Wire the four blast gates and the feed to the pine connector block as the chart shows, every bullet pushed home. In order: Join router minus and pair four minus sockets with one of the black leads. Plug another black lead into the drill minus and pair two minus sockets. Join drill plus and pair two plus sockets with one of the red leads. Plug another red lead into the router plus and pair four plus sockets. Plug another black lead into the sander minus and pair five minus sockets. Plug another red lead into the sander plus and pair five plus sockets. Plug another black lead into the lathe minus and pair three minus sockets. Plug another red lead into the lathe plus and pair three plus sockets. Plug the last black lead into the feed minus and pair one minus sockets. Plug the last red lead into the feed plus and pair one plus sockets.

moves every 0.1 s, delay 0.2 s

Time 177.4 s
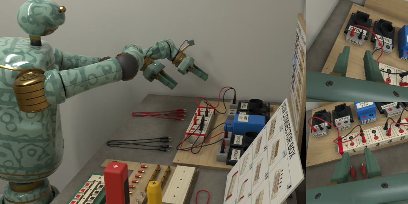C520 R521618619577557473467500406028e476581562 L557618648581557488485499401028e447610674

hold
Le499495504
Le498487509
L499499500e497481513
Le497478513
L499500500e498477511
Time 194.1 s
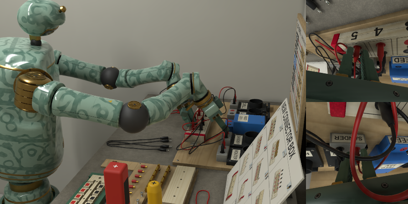C520 R563639562557582506488500599016e485602503 L535640576537582456576501564016e455612638

R488478502486481501500 L491471513500495499500e501491519
R488481505484476501500 L490469518500493498500
R486484509483473501500 L488472524499493498500
R485487510483473501500 L487478529499493498500
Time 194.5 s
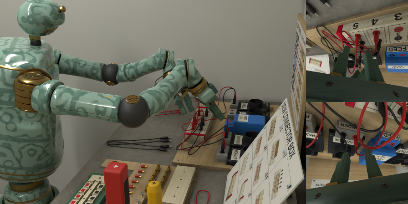C520 R557628563555584506467515593028e486596503 L531627581540581458573499568028e455609647

R484489511483474501500 L486483532499493498500
R482490513483473501500 L485486534499493498500
R480492514484473501500 L484489535499493498500
R480493515485473501500 L484491536499493498500
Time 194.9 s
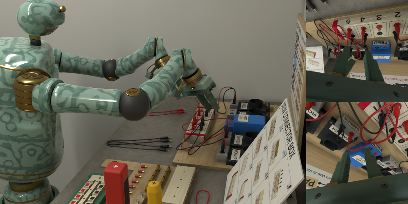C520 R551623568550586506434534567028e486592505 L526618594548579461565498576028e452609660

R480494516485473501500 L485493537499493498500
R480495516485472501500 L485494536499494498500
R479496516485472501500 L485496536499494499500e482506527
R478496517486472502500 L485497537499494499500e480507526
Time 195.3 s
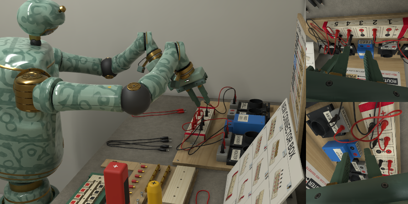C520 R543620575546589506414543525028e487590509 L520614610555576465557497582028e446611674

R478497518486472502500 L485498537499494498500
R478497518487472501500 L484498538499494498500
R478498518487472501500 L484499537498494498500
R477499518487471501500 L485499537498495498500
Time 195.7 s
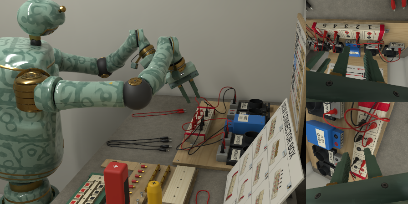C520 R534619583541591505411541478028e488588515 L514613626560574469549497587028e437613685

R477500519488471502500 L485499537499495498500
R477499519488471502500 L485500537499494498500
R477499519489471501500 L485501536498494498500e471507518
R477500518489471501500 L485500536498495497500e470507516
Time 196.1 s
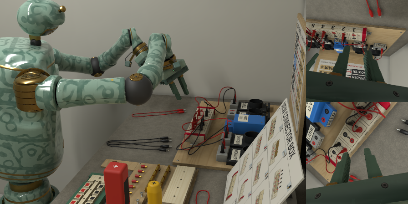C520 R524619592536593505433529432028e488587522 L508613644565571473541497591028e426615696

R477501518489471502500 L485501536499495497500e469504516
R477500519489470502500 L485501536499494498500e469502515
R477500519490470502500 L486500533498495498500
R478500517491471502500 L488500528498496498500
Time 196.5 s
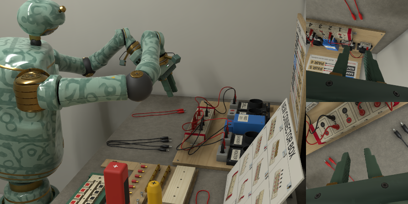C520 R516619600532595504464516408028e488587530 L503613658570568476534498594028e413617704

R479501516491470502500 L490500524499496498500
R481500515492472501500 L492500519499496498500
R488500510495483501500 L495500511
hold
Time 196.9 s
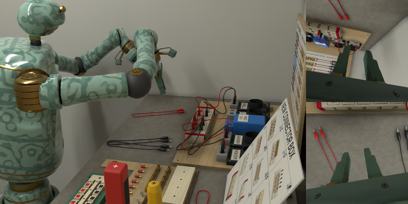C520 R506619608526596504512501401028e487588538 L498613671573565479527500596028e403617708

R499500499500499500500
R500499499
L499499500
B500500499
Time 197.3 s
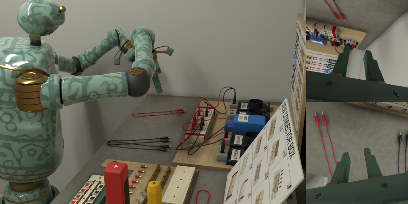C520 R505619609526597504517499402028e486588539 L498613672574564479527500596028e402617708

B498495489
B494488472
B490482457
B489479450
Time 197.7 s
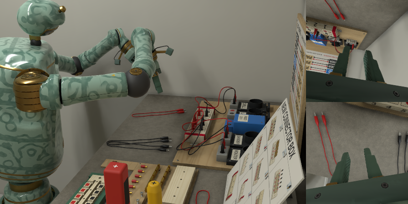C520 R506619606526597503515499401028e484588532 L500614669573564477529500596028e406617704

B490480452
B493485465
R499500502 B496493484
hold
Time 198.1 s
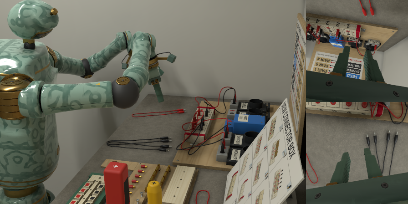C520 R506619575526597500500500400028e476588509 L510613638569565468543500590028e421617690

L499500503
hold
hold
hold
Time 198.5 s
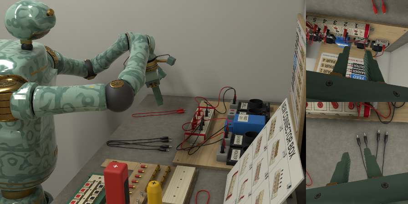C520 R506619574526597499500500400028e475588508 L510613637569564467543500590028e421617689

hold
hold
hold
R499521498
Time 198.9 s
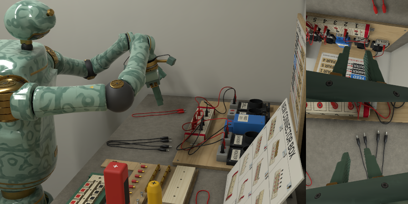C520 R506619574526597500500500400028e475588508 L510613637569564467543500590028e421617689

R499542497 L500499499
R500552497 L501500498
R500550498
R499543499 L499499498
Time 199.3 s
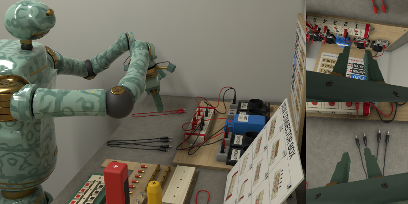C520 R506634573526597499500499400028e474599506 L510613637569565467543500590028e422617689

R498533500e493528499 L499499498
R499519500
hold
hold
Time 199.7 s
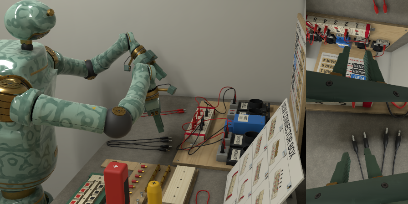C520 R506648573526597499500499400028e472611506 L510613636569564467543500590028e422617689

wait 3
R500499499 L500500499
hold
hold
L499499499
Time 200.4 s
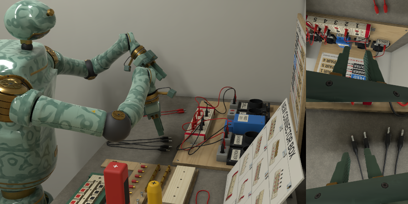C520 R506648573526597499500499400028e472611506 L510613636569565467543500590028e422617689

hold
R500500499500500500490
R503503500500499500500
R505506501
R506508501500499500500
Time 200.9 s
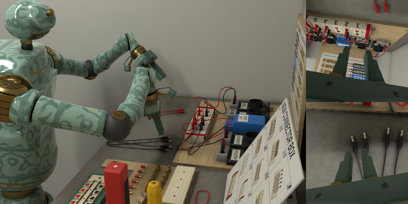C520 R507649573526597499500499400018e472611506 L510613636569564467543500590028e422617689

R506508501500498500500
R503508501
R501508500
R500507500
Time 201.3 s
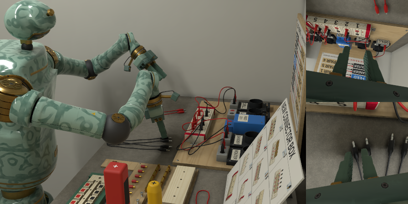C520 R509652573526597500502499400018e471614507 L510613636569565467543500590028e422617689

R500508499
R500508498500500500482
hold
hold
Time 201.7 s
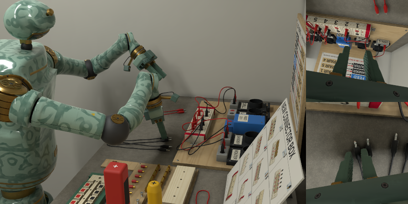C520 R509654574526597500502499400014e471615507 L510613636569564467543500590028e422617689

hold
hold
hold
hold
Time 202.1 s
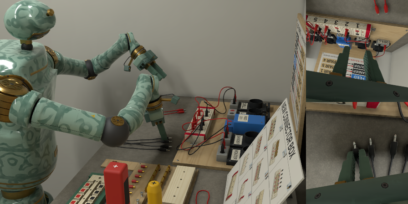C520 R509655573526597500502499400010e470615506 L510613636569564467543500590028e422617689

hold
R499498503500499500500
R498497507500497500500
R497496514500495500500
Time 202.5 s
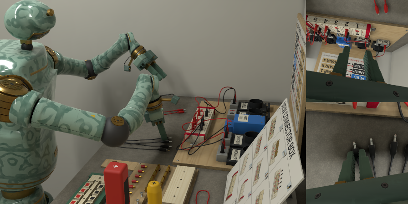C520 R509654574526597500504499400010e470615507 L510613636569565467543500590028e422617689

R495497518500493500500
R494499522500492500500
R494500524500491500500
R495500523500491500500
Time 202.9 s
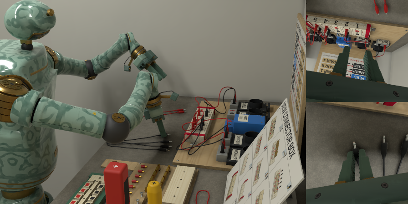C520 R508654581526597502512499401010e470614513 L510613636569565467543500590028e422617689

R495500520501491500500
R496501514501494500500
R497503509500496499511
hold
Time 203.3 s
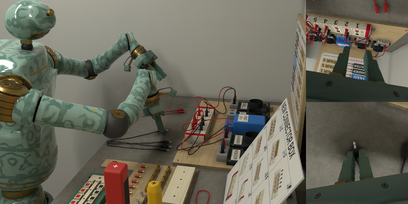C520 R506654589525597506524499403010e469615519 L510613636569564467543500590028e422617689

R499501501
hold
R499498499501501501508
R500485495501505501500
